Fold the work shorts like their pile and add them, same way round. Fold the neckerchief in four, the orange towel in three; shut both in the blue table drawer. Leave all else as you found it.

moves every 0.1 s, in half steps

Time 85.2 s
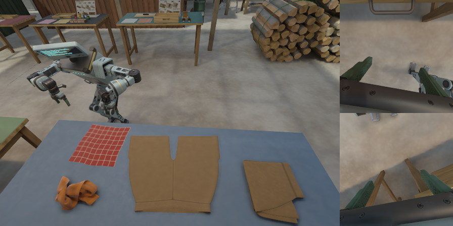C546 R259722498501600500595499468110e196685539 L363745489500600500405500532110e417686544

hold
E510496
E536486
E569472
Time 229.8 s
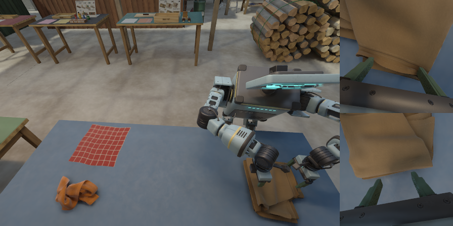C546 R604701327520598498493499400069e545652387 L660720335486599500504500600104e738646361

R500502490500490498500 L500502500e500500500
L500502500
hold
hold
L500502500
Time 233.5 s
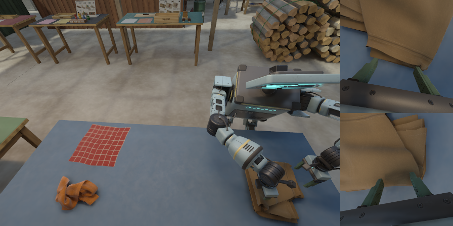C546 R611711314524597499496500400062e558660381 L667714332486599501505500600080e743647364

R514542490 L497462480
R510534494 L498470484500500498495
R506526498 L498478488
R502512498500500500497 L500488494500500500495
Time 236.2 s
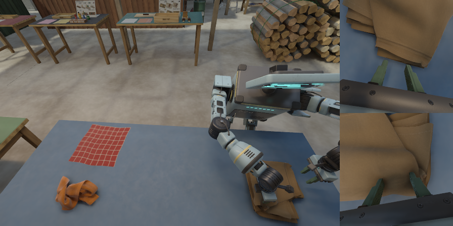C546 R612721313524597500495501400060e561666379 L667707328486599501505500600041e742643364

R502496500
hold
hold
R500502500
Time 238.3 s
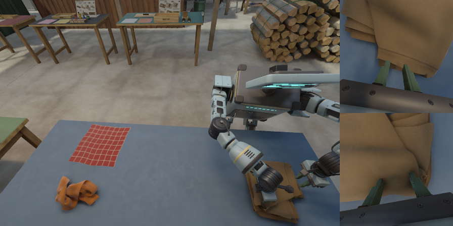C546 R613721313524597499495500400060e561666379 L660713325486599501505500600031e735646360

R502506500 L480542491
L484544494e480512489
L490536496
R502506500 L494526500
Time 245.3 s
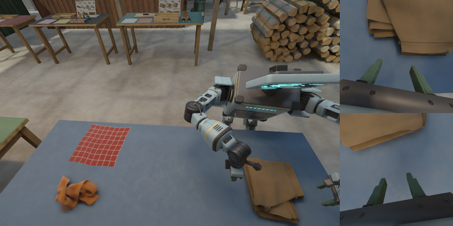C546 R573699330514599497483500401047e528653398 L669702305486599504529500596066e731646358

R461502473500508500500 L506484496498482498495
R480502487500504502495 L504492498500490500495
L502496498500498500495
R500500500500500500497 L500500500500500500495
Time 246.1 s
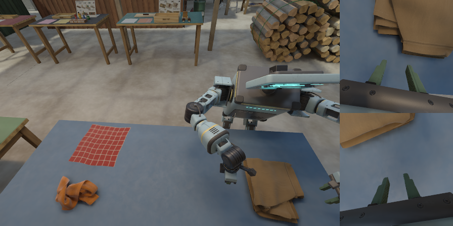C546 R567700326514599497479500402034e528654397 L670700305486599503521500598046e731645358

L500500500500500500495
L500500500500500500495 B500499500
L500500500500500500495 B500497500
R500500500 L498500500500500500496 B500496500
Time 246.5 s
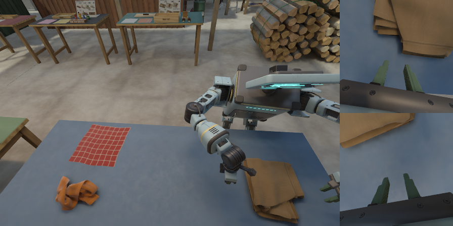C546 R567700326514599497479500402034e528654397 L670700305486599503522500598036e731645359

B500495500
B499494500
B499492501
B499490501
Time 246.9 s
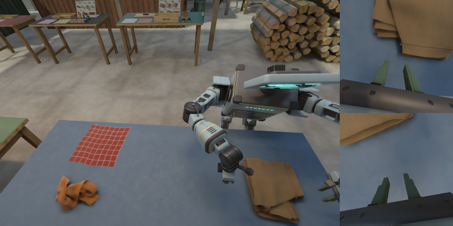C546 R565700327514599497479500402034e525654398 L668700306486599503522500598035e728645359

B499489501
B499488500
B500487500
B499486501
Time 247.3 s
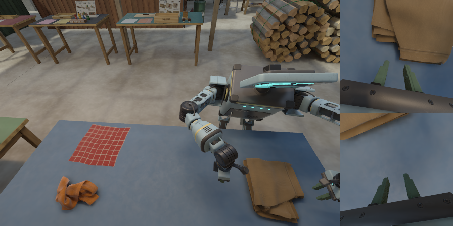C546 R560700328514599497479500402034e520654399 L663700307486599503522500598035e723645361

B499484501
B499483501
B499482501
B499481501
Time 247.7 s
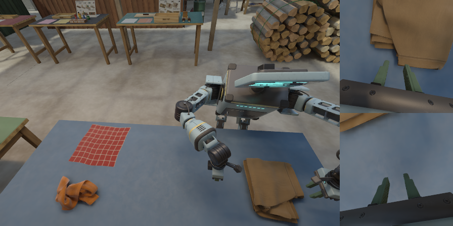C546 R553700330514599497480500402034e514654401 L656700309486599503521500598035e717645363

B498479501
B498478501
B498477501
B499476501
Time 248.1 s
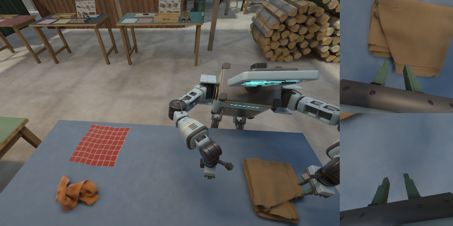C546 R545700332514599497480500402034e505654403 L649700312486599503521500598035e708645366

B499475501
B498474502
B498473502
B498471501
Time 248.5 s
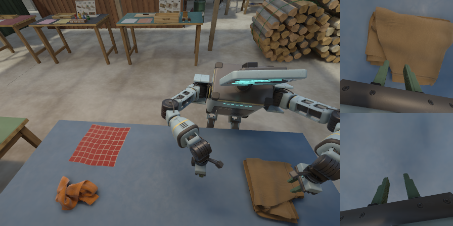C546 R534700335514599497480500402034e494654406 L637700315486599503520500598035e697645370

B498470501
B498470502
B498469502
B498468501
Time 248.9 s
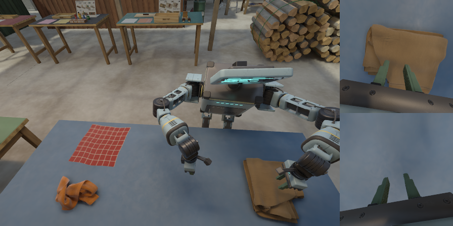C546 R523700338514599497481500402034e482654409 L627700319486599503520500598035e685645374

B498467501
B498466502
B497466502
B497465502
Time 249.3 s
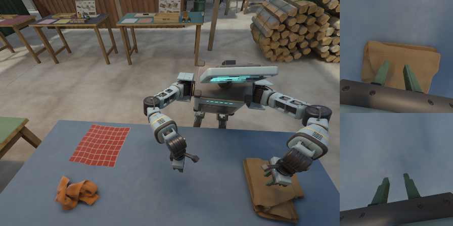C546 R508700342514599497481500402034e468654412 L612700323486599503520500598035e671645378

B498464502
B498463502
B498463502
B497463502
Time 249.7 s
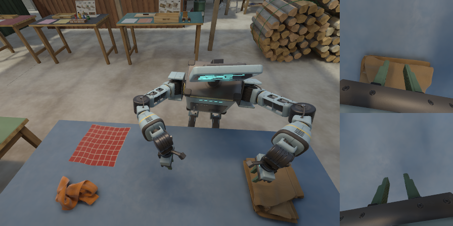C546 R494700346514599498482500402034e453654416 L597700327486599502519500598035e656645383

B497462502
B497461502
B498461502
B498460502
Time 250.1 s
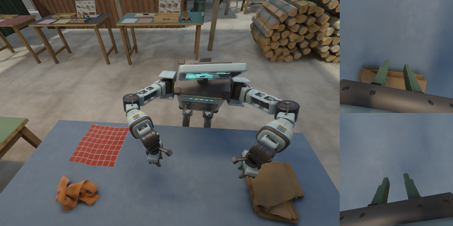C546 R478700350514599498483500402034e437654419 L582700332486599502518500598035e641645388

B497460502
B497460502
B497460502
B497459502
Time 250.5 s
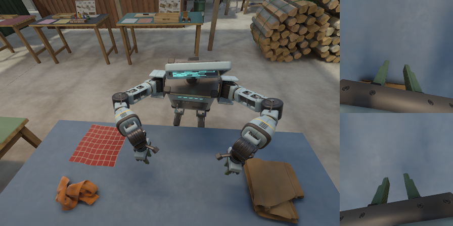C546 R462700354514599498483500401034e420654423 L566700337486599502518500598035e624645393

B497459502
B497459502
B498459502
B498458502
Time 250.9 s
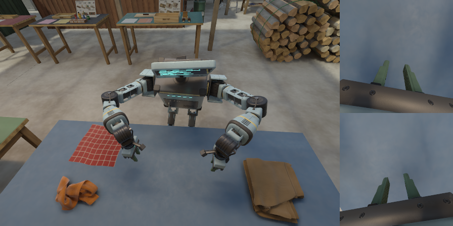C546 R447700357514599498484500401034e403654427 L551700341486599502517500599035e607645398

B497458502
B497459502
B497459502
B497459502
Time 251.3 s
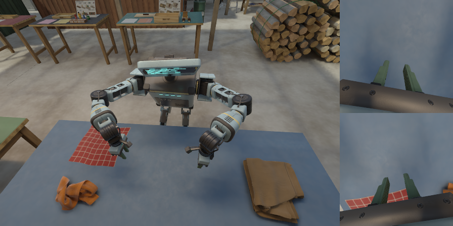C546 R428700362514599498484500401034e386654430 L532700346486599502517500599035e590645402

B497459502
B498460502
B498460502
B497460502
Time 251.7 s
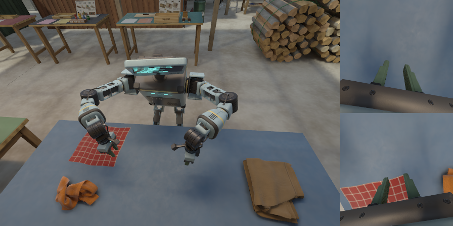C546 R412700365514599498485500401034e369654434 L516700350486599502516500599035e574645407

B497460502
B497461502
B497461502
B498461502
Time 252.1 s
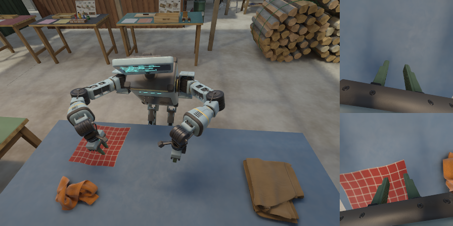C546 R398700368514599498485500401034e353654437 L502700354486599502515500599035e557645412

B498462502
B498463502
B497464502
B497464502
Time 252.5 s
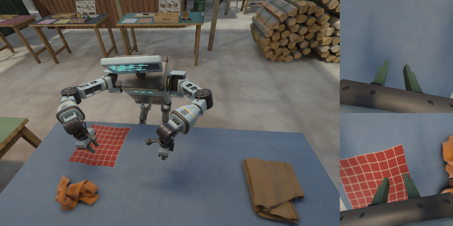C546 R381700372514599498486500401034e337654440 L485700358486599502515500599035e542645416

B498464502
B498465502
B498466502
B498467501
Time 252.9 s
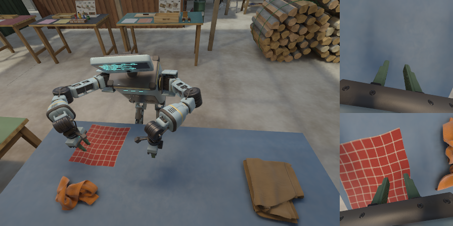C546 R367700374514599498487500401034e322654442 L471700361486599502514500599035e527645419

B498468501
B497469502
B498470502
B498471501
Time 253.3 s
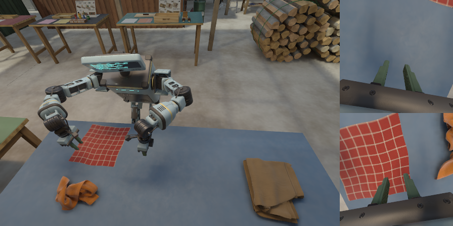C546 R354700377514599498487500401034e309654445 L458700364486599502514500599035e514645423

B498471501
B498472502
B498474502
B498475501
